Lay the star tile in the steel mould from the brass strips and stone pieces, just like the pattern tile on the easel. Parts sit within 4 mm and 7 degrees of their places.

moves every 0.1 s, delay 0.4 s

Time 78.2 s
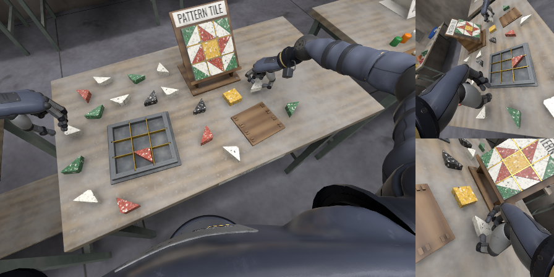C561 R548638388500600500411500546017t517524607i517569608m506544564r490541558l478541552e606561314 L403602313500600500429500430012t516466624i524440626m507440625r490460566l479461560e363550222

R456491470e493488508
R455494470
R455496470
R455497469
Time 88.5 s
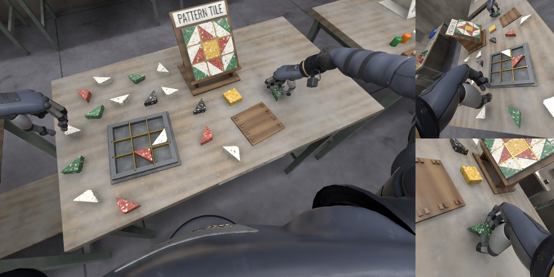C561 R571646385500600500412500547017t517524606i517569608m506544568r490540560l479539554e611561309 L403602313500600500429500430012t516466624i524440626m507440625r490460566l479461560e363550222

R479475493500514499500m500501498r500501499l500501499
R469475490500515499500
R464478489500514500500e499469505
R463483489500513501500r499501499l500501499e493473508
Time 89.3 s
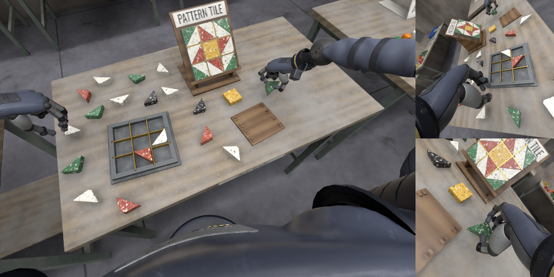C561 R558633381501600500427500569017t517524607i517569608m506545563r490542557l478541552e615546308 L403602313500600500429500430012t516466624i524440626m507440625r490460566l479461560e363550222

R450494487501517500500
R447495486501518500500
R446498484500517501500
R447499484500517501500e458510526
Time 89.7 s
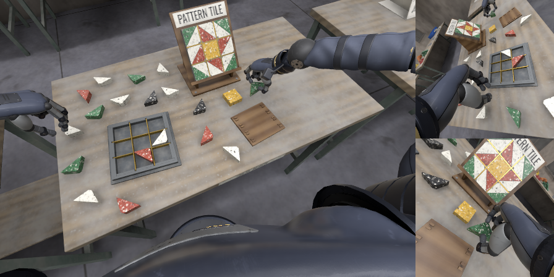C561 R539628375501600499444501583017t517524607i517569608m506545563r490542556l478542551e610545313 L403601313500600500429500430012t516466624i524440626m507440625r490460566l479461560e363550222

R447500484500518500500e450510526
R446501483500517500500e443511524
R447503483500517500500e439511520
R447503484500517500500
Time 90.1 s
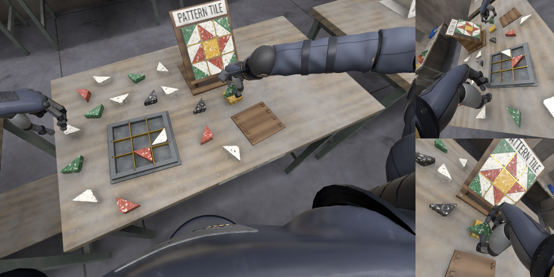C561 R516626368500600500467500594017t517524607i517569608m506545563r490542556l478542551e595550323 L403601313500600500429500430012t516466624i524440626m507440625r490460566l479461560e363549222

R447504484500517500500
R447505483500517500500
R448506483500517499500e432513497
R449508484500517499500e434511491
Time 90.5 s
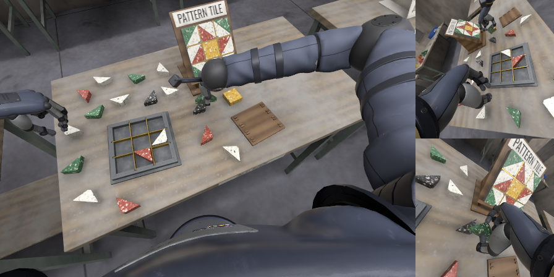C561 R493628360500600500493500600017t517524607i517569608m506545563r490542556l478542551e569556332 L403602313500600500429500430012t516466624i524440626m507440625r490460566l479461560e363550222

R455511486500517500500
R463512489501516500500
R477511492501515500500e465523481
R489509496500513501500e480524484
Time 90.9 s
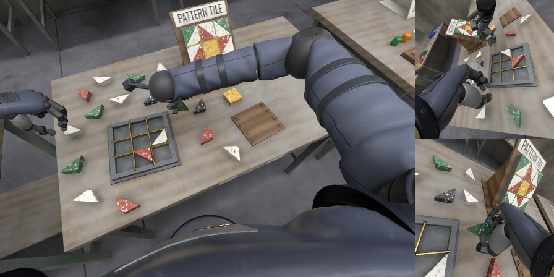C561 R472630354500600500516500599017t517524607i517569608m506545563r490542556l478542551e547561332 L403602313500600500429500430012t516466624i524440626m507440625r490460566l479461560e363550222

R497506499500508501500e491514491
R500502500
hold
hold
